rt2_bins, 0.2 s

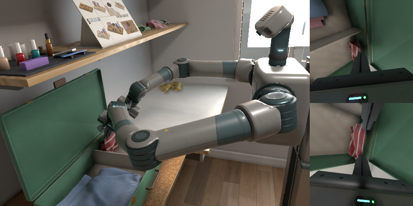R 805 -42 141, 56 -1 -83, 83 -2 56, 2. L 808 73 142, 52 -38 -76, 82 -1 57, 3. Base. Camera 213 1000 738, 31 -87 -38, -95 -30 -7

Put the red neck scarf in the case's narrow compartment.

0 115 128 121 128 136 128 255 115 128 121 127 136 128 253 128 128 128
